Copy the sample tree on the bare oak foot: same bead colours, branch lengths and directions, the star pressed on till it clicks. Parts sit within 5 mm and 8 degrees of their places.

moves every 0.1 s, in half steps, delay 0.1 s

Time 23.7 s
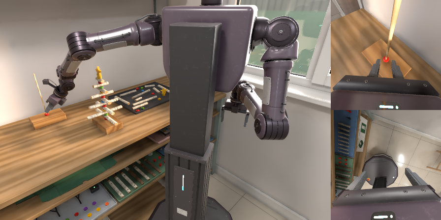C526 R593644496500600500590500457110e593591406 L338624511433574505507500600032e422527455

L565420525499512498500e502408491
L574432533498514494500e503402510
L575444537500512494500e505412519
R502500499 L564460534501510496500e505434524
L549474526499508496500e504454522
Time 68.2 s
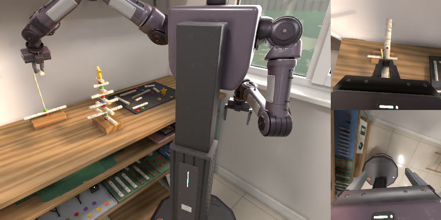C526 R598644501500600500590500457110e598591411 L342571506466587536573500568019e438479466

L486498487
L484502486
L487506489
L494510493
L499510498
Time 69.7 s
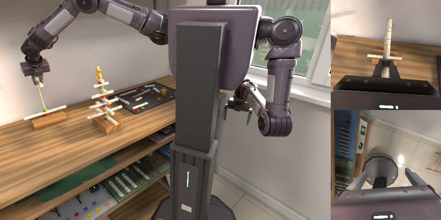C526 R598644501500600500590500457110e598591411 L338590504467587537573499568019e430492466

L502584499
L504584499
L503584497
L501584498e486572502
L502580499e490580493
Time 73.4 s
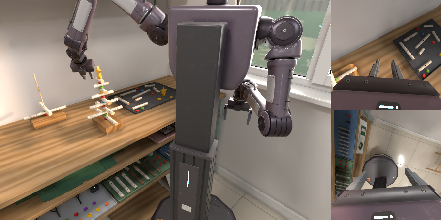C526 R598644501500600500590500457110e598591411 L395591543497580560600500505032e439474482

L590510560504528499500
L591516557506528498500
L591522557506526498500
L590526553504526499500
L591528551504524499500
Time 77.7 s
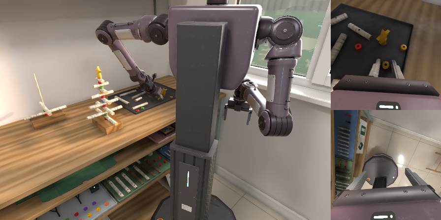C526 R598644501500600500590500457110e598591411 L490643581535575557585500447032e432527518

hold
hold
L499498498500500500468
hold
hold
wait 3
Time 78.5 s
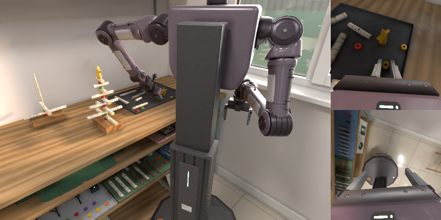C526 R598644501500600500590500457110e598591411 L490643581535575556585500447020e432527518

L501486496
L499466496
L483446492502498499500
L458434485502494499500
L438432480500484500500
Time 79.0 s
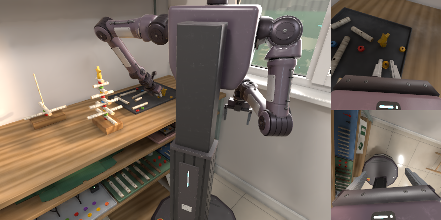C526 R598644501500600500590500457110e598591411 L487635580534574557586500448020e430517515

L429434479500474500500e494424464
L425438478500466500500
L423442478500462500500
L421444479500464500500
L421448477500464500500
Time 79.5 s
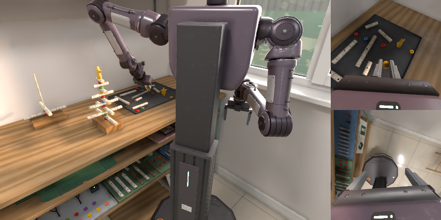C526 R598644501500600500590500457110e598592411 L467618574517575564597500474020e430496505

L420450475500464500500
L420450475500464500500
L418452474500462500500
L417454472500462500500
L416456470501464502500
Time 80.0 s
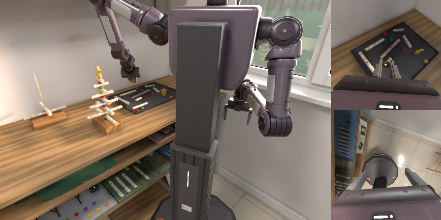C526 R598644501500600500590500457110e598592411 L444605568494575566600499509020e435481495

L416456470501464502500
L414458468500464500500
L414460468500464500500e519470465
L413460466500464500500
L413460465500464500500
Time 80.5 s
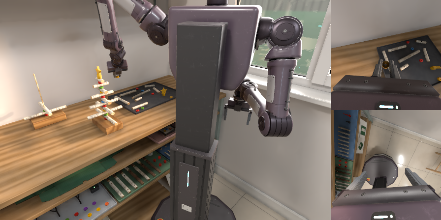C526 R598644501500600500590500457110e598592411 L421594560472575560591499542020e441471486

L412462463500462500500
L412464463501462502500
L412464461499464502500
L411464459498464501500
L411466457500464500500
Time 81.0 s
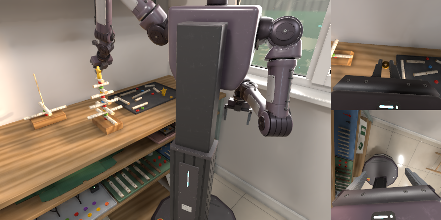C526 R598644501500600500590500457110e598592411 L396584550453575547570500571020e446466482

L410468453500464500500
L409468451500464500500
L408470447500462500500
L409472445501462502500
L409474443501464502500
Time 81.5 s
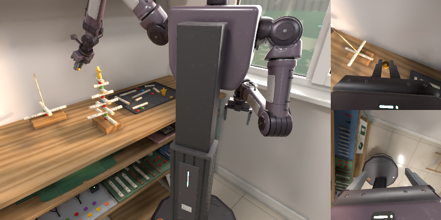C526 R598644501500600500590500457110e598592411 L371576537440575528541499591020e446466482

L410478440500466500500
L412480438498468501500
L415482435498470501500
L421486433500474500500
L435490440501484502500
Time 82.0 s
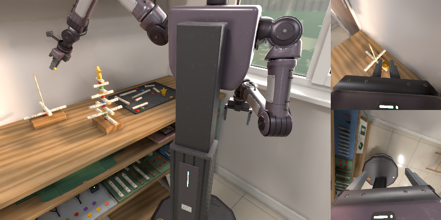C526 R598644501500600500590500457110e598592411 L348571522435575509514500599020e442470484

L453494451501494502500
L470496467
L484496482
L493498490
hold
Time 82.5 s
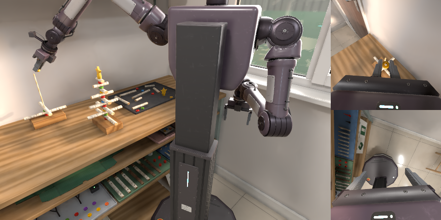C526 R598644501500600500590500457110e598592411 L336570511434575505507500600020e439474483

hold
hold
hold
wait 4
L487498499
L473498501
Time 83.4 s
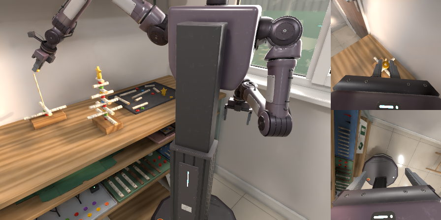C526 R598644501500600500590500457110e598592411 L335570511434575505507500600020e439474483

L473502501
L480506502
L489508499
L499510498
L503512497
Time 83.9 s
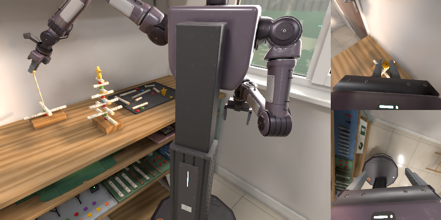C526 R598644501500600500590500457110e598592411 L329572512434575505507500600020e436478485

L503518497
L501536498
L500556500
L500578500
L501594498500498500500
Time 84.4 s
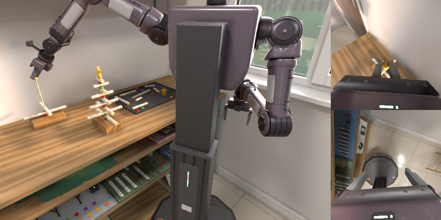C526 R598644501500600500590500457110e598592411 L329585512434575505507500600020e431486487

L502604499
L501604498
L503602497
L503598497
L502572499e491564527
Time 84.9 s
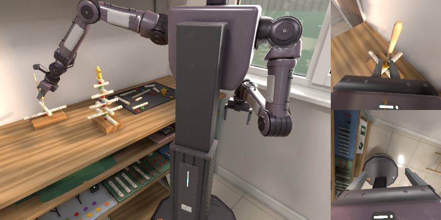C526 R598644501500600500590500457110e598592411 L330614511434575505506500600020e425505495

L502542499
L503520497
L502510499
hold
hold
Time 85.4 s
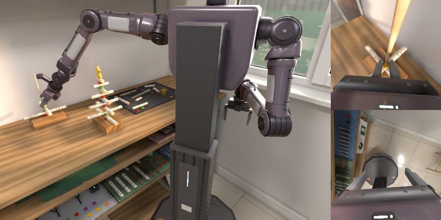C526 R598644501500600500590500457110e598592411 L330621512434575504506500600020e425512498

L501498498
hold
L501498498500500500512
hold
hold
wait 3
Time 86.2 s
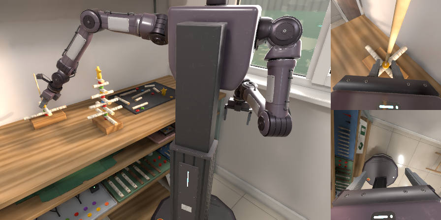C526 R598644501500600500590500457110e598592411 L329621512434575504506500600032e425512498

L506494498
L522484496
L538470495
L551446504
L557428517500502500500
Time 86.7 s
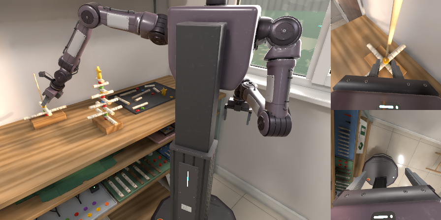C526 R598644501500600500590500457110e598592411 L336615512434575504506500600032e426502492

L555430534500516500500
L555444547500530500500
L554456551500536500500e518454476
L554462551500538500500
L556466551502538499500
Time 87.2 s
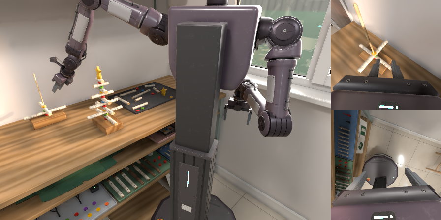C526 R598644501500600500590500457110e598592411 L351600524437575521532501595032e431485485

L560470551502538499500
L563474555500538500500
L563480555500538500500
L563484555500538500500
L566486556502538499500
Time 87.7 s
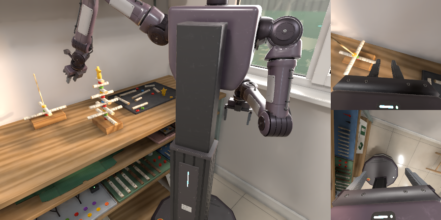C526 R598644501500600500590500457110e598592411 L368594540448575542563501578032e436478484

L567492554502538499500
L567494554500538500500e502498501
L569498553500538500500
L572502554502538499500
L572506554500538500500
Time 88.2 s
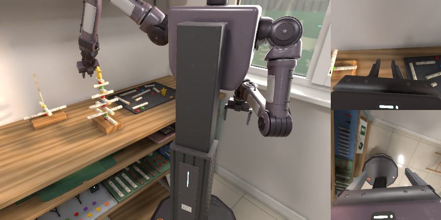C526 R598644501500600500590500457110e598592411 L387593555466574558587500550032e437476485

L572508556500538500500
L574514554499538498500
L573516552501538498500
L575520551502538499500
L575524551500538500500
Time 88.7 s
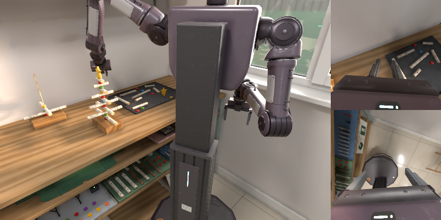C526 R598644501500600500590500457110e598592411 L407598571489575566599500516032e435480492

L575528551500538500500
L577532551500538500500
L578538548502538499500
L576542547502538499500
L576546547500538500500
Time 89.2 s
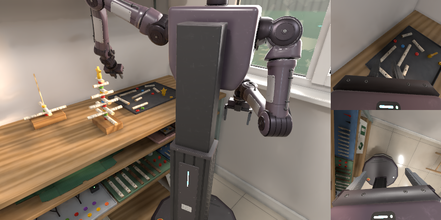C526 R598644501500600500590500457110e598592411 L428608585514574565598500479032e431491502

L575550545500536500500
L577556545500536500500
L577562543500538500500
L572566540502536499500
L564568534502532499500
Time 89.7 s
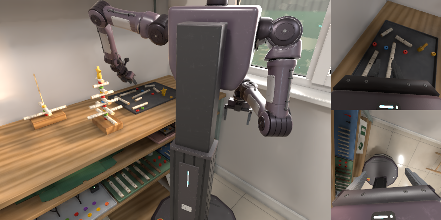C526 R598644501500600500590500457110e598592411 L448625598536574557585500447032e430511513

L550556523500520500500
L535542515
L521524509
L511512503
L504504499
